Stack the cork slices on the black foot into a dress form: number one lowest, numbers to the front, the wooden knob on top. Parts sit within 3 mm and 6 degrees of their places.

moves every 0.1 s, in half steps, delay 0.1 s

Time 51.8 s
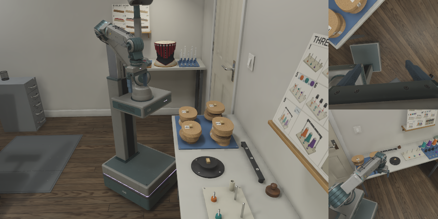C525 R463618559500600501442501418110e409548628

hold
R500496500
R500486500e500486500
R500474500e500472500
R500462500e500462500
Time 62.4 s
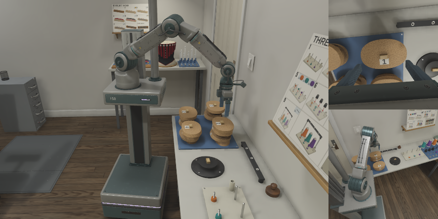C525 R579647549500600500501500400110e510537568

hold
R500504500500500500460
R497512499500500500460
R497526499500498500460
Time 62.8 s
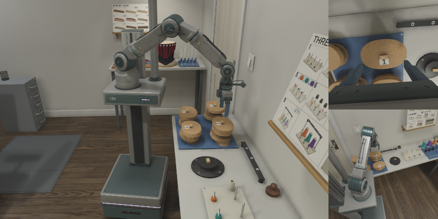C525 R579648549500600500501500400071e510538568

R499536498500498500473
R500548500
R498556501
R498552501
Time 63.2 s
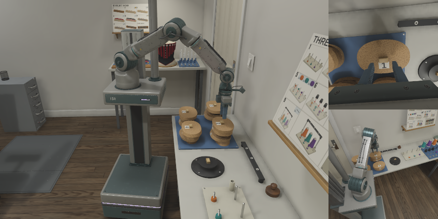C525 R579658549500600500502500400044e513543567

R500542500
R500528500
R498518501
hold
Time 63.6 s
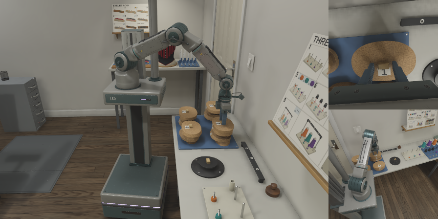C525 R579665549500600500501500400044e515548566

R500502500501500502500
hold
R500500500500500500495
hold
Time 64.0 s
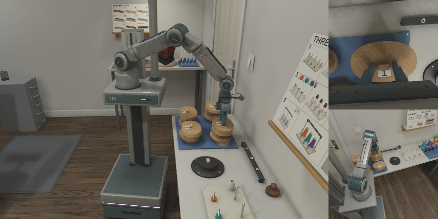C525 R579665549499600500501500400044e515548566

hold
hold
hold
hold
hold
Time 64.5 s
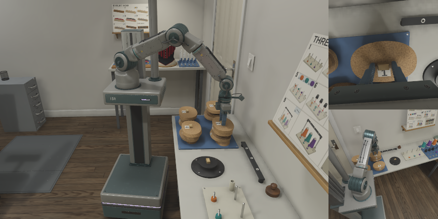C525 R578665549500600500501500400039e515548566

hold
R500500500500500500480
hold
hold
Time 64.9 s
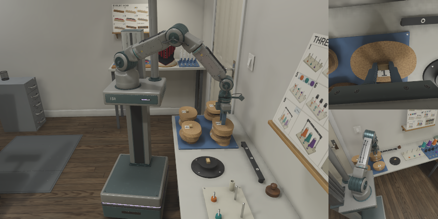C525 R579665548500600500501500400027e515548566

hold
R500492500
R500482500500500500490
R497464499
R497446497
R493446485
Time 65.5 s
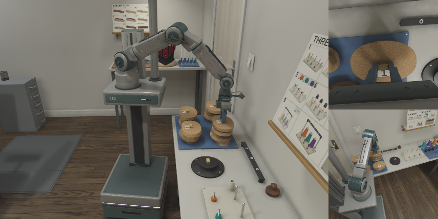C525 R578660548500600500501500400027e513543566

R484466466
R474486444
R464498422
R457506412
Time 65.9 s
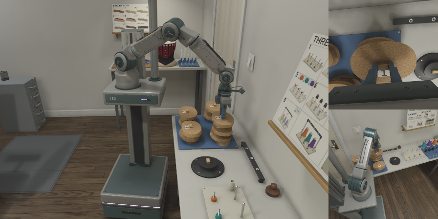C525 R574653539500600500501500400027e508541561

R455512406
R455514406
R456516406
R456518406
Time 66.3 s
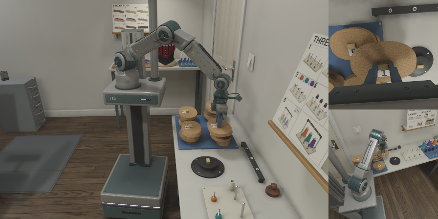C525 R565656519499600501501501400027e502545550

R455522406
R455526408
R456532410
R462540418
